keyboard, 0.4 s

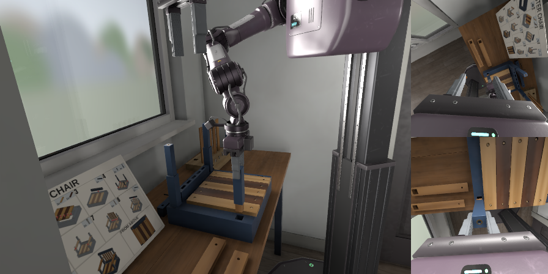R 77 317 668, 0 100 0, 42 0 91, 28. L -29 -31 458, 0 100 1, -59 -1 81, 63. Base. Camera 546, -2 29 96, 100 7 0

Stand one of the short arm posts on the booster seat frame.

R> a1 f16 s1 x28 L> w1
